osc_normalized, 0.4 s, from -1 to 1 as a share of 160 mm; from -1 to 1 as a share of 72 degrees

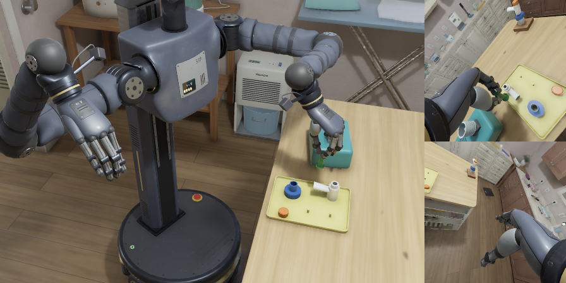R 355 -497 350, 0 0 -100, 100 0 0, 96, tips 15 -12 123, 21 106 124, 4 106 125, -13 107 122, -28 104 102. L 573 42 151, 0 0 -100, -99 -12 0, 4, tips 16 -36 124, 24 -54 125, 6 -56 125, -10 -42 56, -22 -42 51. Base. Camera 1016 -874 966, -53 57 -62, 73 68 -1

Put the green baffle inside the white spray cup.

[0.000, 0.000, 0.000, 0.000, 0.000, 0.000, -1.00, 0.000, 0.000, 0.000, 0.000, 0.000, 0.000, 0.000, 0.000, 0.000, 0.000, 0.000, 0.000, 0.000, 0.000, 0.000, -0.159, 0.479, 0.229, -0.003, 0.001, 0.009, 1.00, 0.000, -0.006, 0.000, 0.000, 0.000, 0.000, 0.002, 0.006, -0.003, 0.001, -0.007, -0.005, 0.000, 0.000, 0.000, 0.000, 0.000, 0.000]
